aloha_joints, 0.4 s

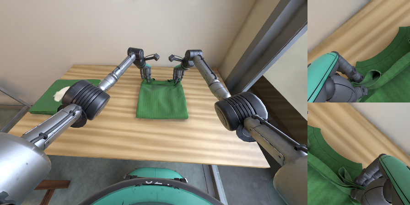R joints 65 5 -29 41 32 -70 7, 680 -111 846, -23 10 -97, 96 18 -21, 0, tips 15 36 125, 21 51 126, 3 50 127, -12 47 122, -27 49 109. L joints 69 2 -37 35 35 -67 13, 683 71 847, -23 -10 -97, -96 15 21, 0, tips 16 -37 125, 21 -51 126, 8 -52 126, -12 -47 122, -28 -49 109. Torso joints 260. Base. Head 3 46. Camera 126 4 1307, 62 4 -79, 5 -100 -1
[1.208, 0.030, -0.644, 0.617, 0.614, -1.164, 0.222, 0.00, 0.016, -0.037, 0.125, 0.021, -0.051, 0.126, 0.008, -0.052, 0.126, -0.012, -0.047, 0.122, -0.028, -0.049, 0.109, 1.134, 0.087, -0.498, 0.718, 0.555, -1.218, 0.115, 0.00, 0.015, 0.036, 0.125, 0.021, 0.051, 0.126, 0.003, 0.050, 0.127, -0.012, 0.047, 0.122, -0.027, 0.049, 0.109, 0.260, 0.000, 0.000, 0.000, 0.051, 0.798]

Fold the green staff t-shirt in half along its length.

[1.204, 0.024, -0.642, 0.586, 0.610, -1.101, 0.205, 0.00, 0.022, -0.081, 0.099, 0.018, -0.025, 0.112, 0.005, -0.038, 0.119, -0.012, -0.047, 0.121, -0.027, -0.050, 0.109, 1.141, 0.076, -0.497, 0.670, 0.552, -1.156, 0.095, 0.00, 0.021, 0.080, 0.099, 0.019, 0.026, 0.113, 0.005, 0.035, 0.118, -0.012, 0.047, 0.122, -0.027, 0.049, 0.109, 0.260, 0.000, 0.000, 0.000, 0.050, 0.798]
